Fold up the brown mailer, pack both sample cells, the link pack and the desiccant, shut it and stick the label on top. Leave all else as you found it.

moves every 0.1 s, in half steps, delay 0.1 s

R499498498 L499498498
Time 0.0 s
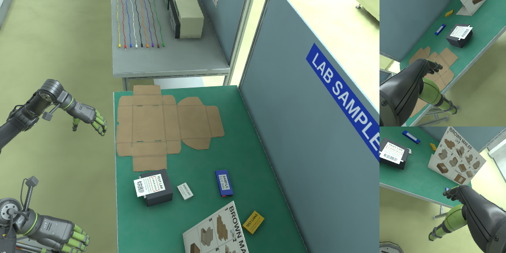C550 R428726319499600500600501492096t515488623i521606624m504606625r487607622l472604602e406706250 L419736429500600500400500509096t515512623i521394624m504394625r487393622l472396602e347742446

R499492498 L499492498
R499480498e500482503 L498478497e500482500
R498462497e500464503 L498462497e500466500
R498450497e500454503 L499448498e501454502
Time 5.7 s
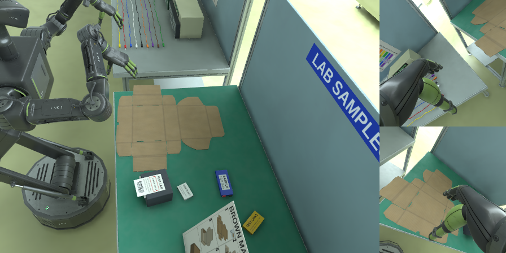C550 R444709492499600500599501512096t515488623i521606624m504606625r487607622l472604602e436689420 L412719598500600499401500489096t515512623i521394624m504394625r487393622l472396602e339725600

Li502500500m501500500r501546492l502524507
Li502500500m502500500r502561468l506556494
Lr502549450l507561465
Lr501520456l504538454
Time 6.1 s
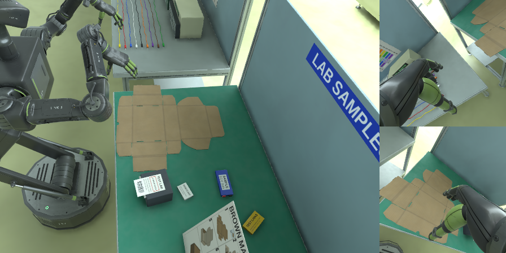C550 R444709492499600500599501512096t515488623i521606624m504606625r487607622l472604602e436689420 L413719598500600499401500489096t515512623i523395624m505394625r488439613l474424609e339725600

Lr501504476l501509465
Ll500500488
Lr501501497l501500498
Lr500500498l501500498
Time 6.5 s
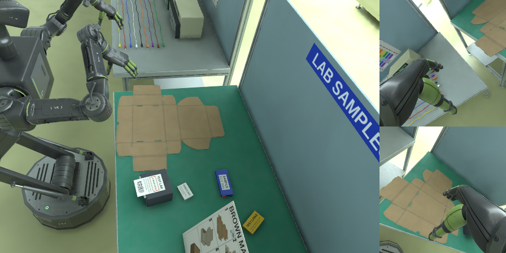C550 R444709492499600500599501512096t515488623i521606624m504606625r487607622l472604602e436689420 L412719598500600499401500489096t515512623i523394624m506394625r490460568l478462562e339725600

Ri501500500r500487501l500497502 Ll500499497
Ri502500500m501500500r500460494l502476507 Ll500499497
Ri502500500m502500500r502439468l506444494
Rr503449451l507439465
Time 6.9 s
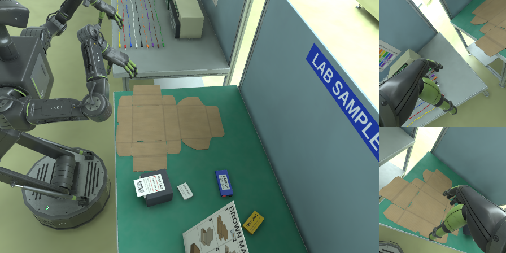C550 R444709492499600500599501512096t515488623i522605624m504606625r487578620l473589608e436689420 L412719598500600499401500489096t515512623i523394624m506394625r490460566l478461560e339725600

Rr502476453l504462454
Rr501496474l501491465
Rl500500488
R499498496t500502501i501497501m500498500l501501495 L499498496t500498501i501504501m500502500
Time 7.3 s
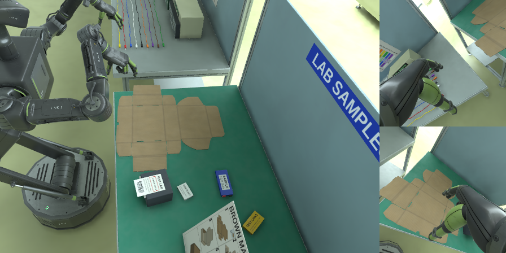C550 R444709492499600500599501512096t515488623i523606624m506606625r490540567l478538563e436689420 L412719598500600499401500489096t515512623i523394624m506394625r490460566l478461559e339725600

R506518462503486495500t500506502i500494502m500497501r500500499e500498439 L511510466499512496500t500494502i500506502m500503501
R513546413507466489500t500501500i500497501m500499500e491506354 L528526426497528490500t500499500i500503501m500501500
R515562378510454487500t500507501i500495500m500496500e472538308 L541536398497538487500t500494501i500505500m500504500
R514568371512452486500t500508500i500495499m500494499 L544538391496540485500t500495500i500503499m500506499
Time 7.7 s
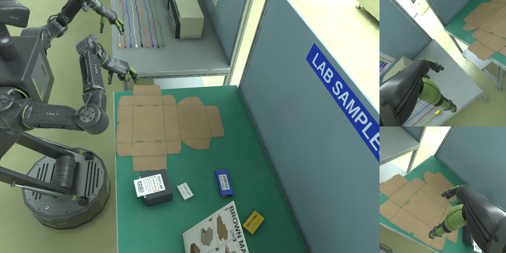C550 R446716481504600503596495528096t515491624i523601626m506604626r490540566l479539560e435690405 L417723588504600498400504502096t515509624i523399626m506396626r490460566l478461559e339727599

R515568375512452486500t500506501i500491500m500489500 L542540395494540487500t500494501i500503500m500510500
R515568378509452485500t500506500i500494500m500488500 L541544398494540487500t500493500i500504500m500507500
R515568381509452485500t500510500i500495500m500488500 L541542401493540485500t500495500i500505500m500505500
R515566381509452485500t500510500i500495500m500494500 L539542402493538485500t500496500i500505500m500506500e529530485
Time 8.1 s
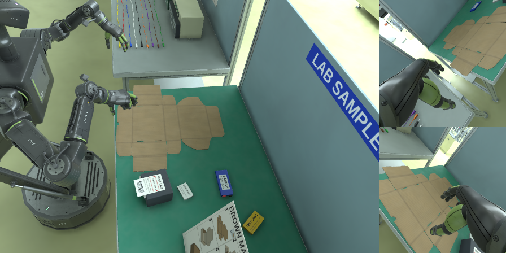C550 R450731455512598513579483559076t515500625i523592626m506591625r490540566l479539560e418705365 L427732565512599492406514531080t515500625i523405626m506406625r490460566l478461559e341732597

R515558391509458485500t500510500i500489500m500495500 L537536412494534487500t500496500i500509500e533530484
R513548408508466488500t500503500i500495500m500495500 L533530425496530488500t500496500i500505500m500505500e533528484
R513542420507470489500t500503500i500496500 L528526436497526490500i500504500m500505500e533526484
R511534437505476491500t500503500i500497500m500496500 L530528435497526490500t500490500i500504500m500505500e538532477
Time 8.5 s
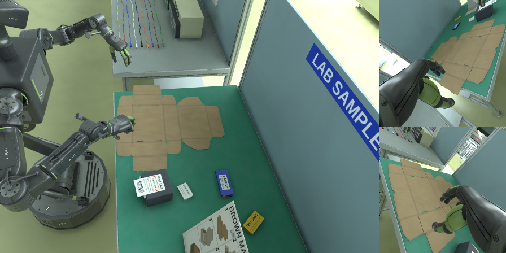C550 R452743434515596523557472578059t515510625i523583626m506584625r490540566l479539560e390707344 L434739547518597485418523552068t515496625i523413626m506412625r490460566l478461559e348737594

R508518465 L536534420496532488500t500496500m501505500
R503504490t500507499i500496499m500496499r500500499l500500499 L536534420496532488500t500497500i500504500m501505500
Rt500501500i500499500m501499500r500499500 L521520453497518493500t500497500i500504500m500504500
Rr500500501 Lt500490499i500504499m500504499r500500499l500500499
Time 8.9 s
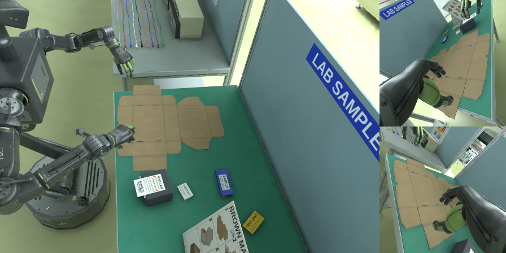C550 R454746428516595526550469581049t515515624i523579625m506580625r490540565l479539560e383705341 L441746531521595479433530567058t515490625i523417626m507418625r490460566l478461559e358745588

Rr500500501 Lt500499500i500502500m500501500r500500499l501500500
Lt500493499i500505499m500504499
L498498501t500502500i500499500m500499500r500500501
hold
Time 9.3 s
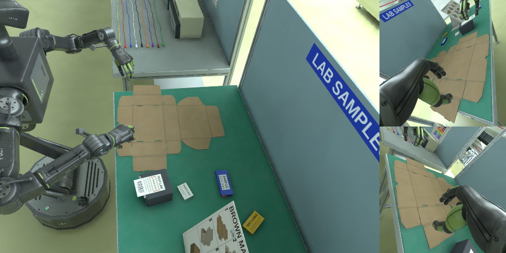C550 R454746428516595526550469581052t515514625i523580626m507580625r490540566l479539559e384705341 L441746531522595478433531567047t515484624i523422625m506422625r490460565l479461559e359746587

R497496500 L498498501m500498501
hold
hold
L498498501t500501500
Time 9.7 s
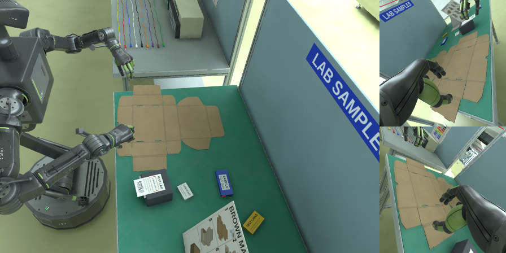C550 R454746428516595526549469581052t515514625i523580626m507580625r490540566l479539559e383705341 L441746531522595478433531567051t515486624i523420625m506420625r490460566l479461559e359746587

hold
R498500501502498499500
R495524504509490495500 L498522497493510495500
R492554509519482492500 L498552491483520488500
R490572510522476490500e495544504 L498570491476524483500
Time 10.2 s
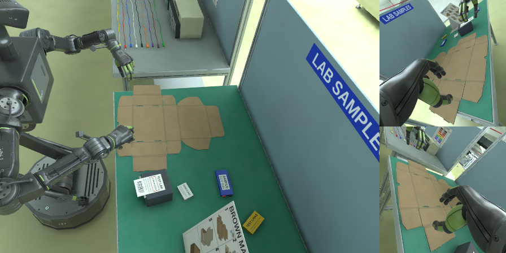C550 R453750429517593532545464582052t515514625i523580626m507580625r490540566l479539559e383706341 L441749530523594474437535569052t515487624i523420625m506420625r490460566l479461559e357747587

R493580511524476488500 L498576491477524480500
R492588512526476487500 L500586490478524482500
R493584511521482488500 L500582490482520487500
R496570508512490493500 L499568493491510492500
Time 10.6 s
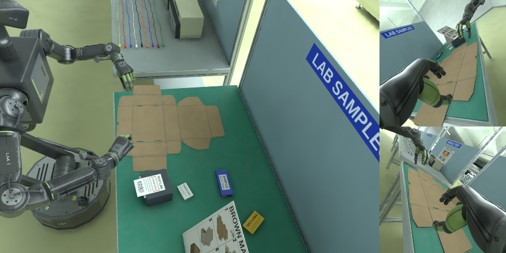C550 R452767432517584551527446580052t515514625i523580626m507580625r490540566l479539559e383718343 L442766527528584454455554571052t515487624i523420625m506420625r490460566l479461559e349758578

R498544504 L498544497496502495500
R497518502 L497518500
L498504501
R498506504500500500500t500495500
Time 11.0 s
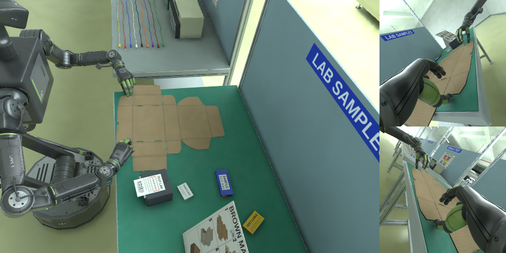C550 R451774433517582555524443578048t515517624i523580626m507580625r490540566l479539559e383726346 L442774527530581450458558570050t515484624i523420625m506420625r490460566l479461559e347762573

R500504503t500494500 Lt500503501
Rt500493500 Lt500504501
R498504507 L501502494
R498504517t501492500 L502502486t500505500
R496504524 L503504478
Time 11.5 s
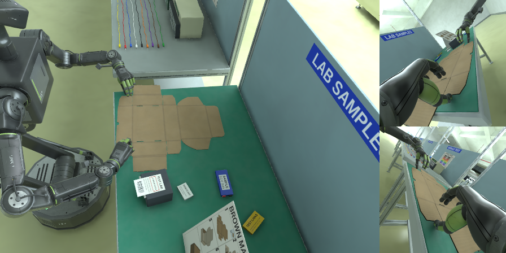C550 R451774434517582555524443578050t514516624i523580626m507580625r490540566l479539559e383726346 L442773526530582451458558570050t514485625i523420625m506420625r490460566l479461559e348762573

R496504527t502493501 L504504476t501505500
R497492525t502493501 L503492478t501505500
R497474522503500500500 L502474480
R496452524507500499500t505500501 L504452479494500499500t505498501
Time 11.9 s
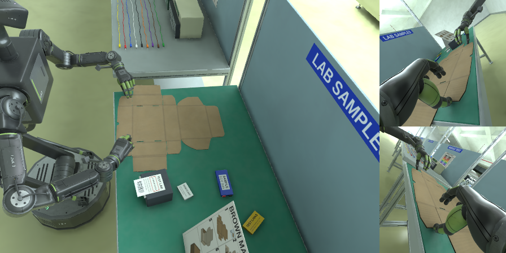C550 R451772438517582554524443579059t512506624i523580626m507580625r490540566l479539559e384726347 L442772522530582451458557571059t511493624i523420625m506420625r490460566l479461559e349762572

R494432528510500497500t505506501 L502432473491500495500t505493501
R488430543513500497500t506512501 L500430459489500493500t506488501
R487438564513500497500t507517501 L501440438488500494500t507483501
R486458585512498498500t506510502i500497500m499497500r500500499 L506460418489502496500t506485501
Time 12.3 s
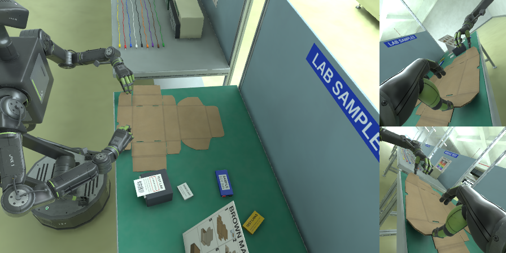C550 R450759443520579558523439575068t509497623i523580626m507580625r490540566l479539559e385723346 L443759516532579448460561568067t510501624i523420625m506420625r490460566l479461559e352761573

R486486601510498500500t507525501i499490499m499490498r500500497l500501498 L511490404490502497500t506486501i500501500
R490524606511498501500t508536498i499484497m499485496l501500497 L515526403492500499500t506487501i500505501m500505500
R493554597t507542489i498476494m499477493r500500497l501501497 L515546416492500499500t503498501e501538438
R489558576t503527491i499482496r500500497l501501498 L507560435t500500501i500505500m500505500
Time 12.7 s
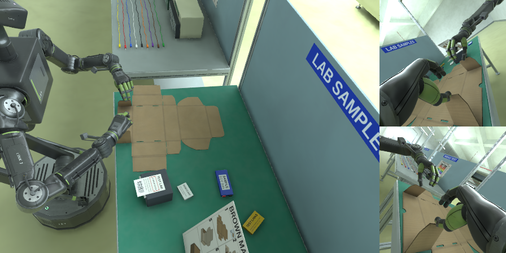C550 R448758461519577561523436573025t515528623i523567624m506568622r490540564l479539557e394725351 L445757498533577445461564566041t516478624i523422626m506422626r490460566l479461559e358765567

R485566555t502516494i500491498m500491498r500500497l501501498 L500572449t498499501i500506500m500505500
R487556536t498477507i502514504m501514506r500501503l500500502e505544529 L497558467t499498499i500504499m500502499
R492528516r500500505l500500502e503518513 L496530483t501485497i500509499m500508498r500500498l500500498
R497504502499500498500i501512503r500501504e500502503 Lt500500499i500502500m500502500r500500499l499500500
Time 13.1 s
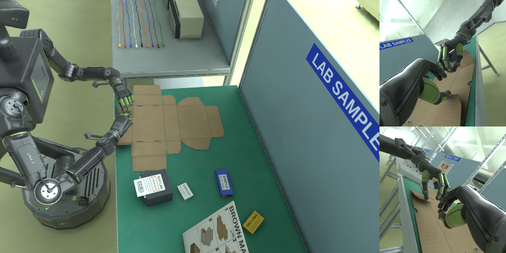C550 R446770472519575563523434572011t516537621i523563624m506563623r490540563l479540556e398736359 L445770488533575443462566565033t515476624i523429625m506427625r490460566l479461559e356770557

R497498500r500500502l500500502 Lt500503501l500500501
Lt499509501r500500501l500500501
Lt500507501
Rl500499501 Lt500506501
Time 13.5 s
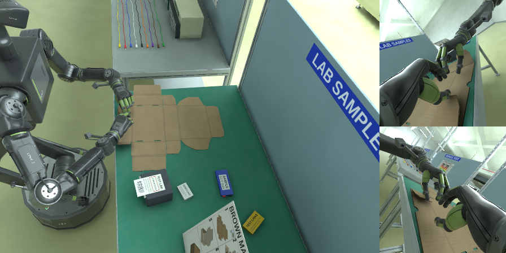C550 R446770472520575563522434572032t515523624i524570625m506571625r490540566l479540559e398737359 L445770488533575443462566565030t515475624i523430626m506429625r490460566l479461560e355770557

hold
hold
hold
Lt500501500
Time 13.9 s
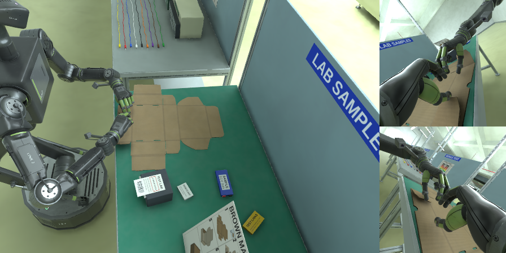C550 R446770472520575563522434572033t515523624i524570625m506571625r490540566l479539560e398737359 L445770488534575443462566565034t515479625i523430626m506429625r490460566l478461560e355771557

R498494501t500496500i500505500m500505500 Lt499500500
R500478503497500500500 L498500504
R498462504494502502500 L498502504t500499500
R499454506494502502500 L500504503t500499500
R499452498494502502500t500495500i500504500m500504500 L500504503
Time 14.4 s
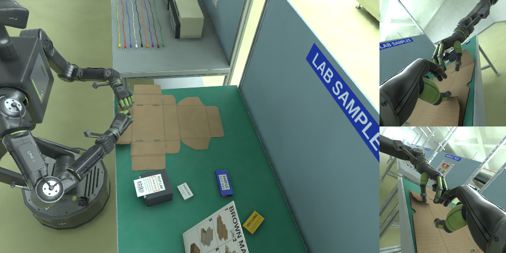C550 R446766472519577561523436573041t515519624i524575625m506575625r490540566l479539560e402730358 L445770488534575443462566565033t515478625i523430626m506429625r490460566l478461560e355770557

R503440475491502502500i500504500 L499506506
R507430448490502503500t500495500i500504500m500504500 L499510506500502500500
R508444427493500503500 L499512506
R509470411494500502500 L501512504t498505500
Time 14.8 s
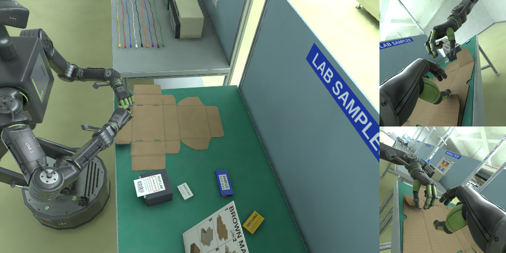C550 R447755467519581556525441577049t514515624i524579625m506579625r490540566l479539560e406709354 L446771489533575443462566565028t516473624i523430626m506429625r490460566l478461560e355770557

R509500403 L501512504t497507501
R510518407498498501500 Lt496510501
R509542421501498502500 L501508502t496512502
R508554443503500500500 Lt495513502
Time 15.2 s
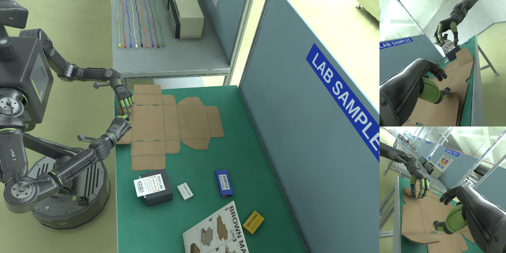C550 R448753447518582554526443578051t514514624i524580625m506580625r490540566l479539560e390713345 L445772490533575443462566565025t517470623i523430626m506429625r490460566l478461560e355770557

R504558476503500498500 Lt495514502
R501548507 Lt495516502
R497518528504500499500e506530511 Lt494517502
R497486538504500499500e503524507 Lt494518502
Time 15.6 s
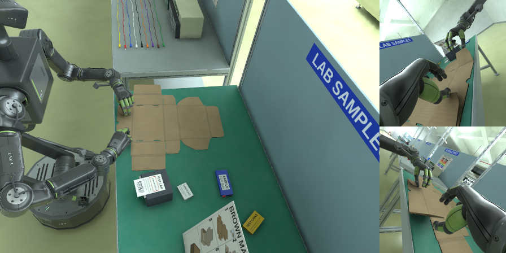C550 R449764440518581556525441577052t514514624i524580625m506580625r490540566l479539560e386719345 L445772489533575443462566565026t517471623i523430626m506429625r490460566l478461560e355770557

R494470543506500498500 Lt494518501
R495466545506500498500 Lt494519501
R496472549506500498500t501500500 Lt493520501
R496480552506500498500t501501500m500499500 Lt493521501
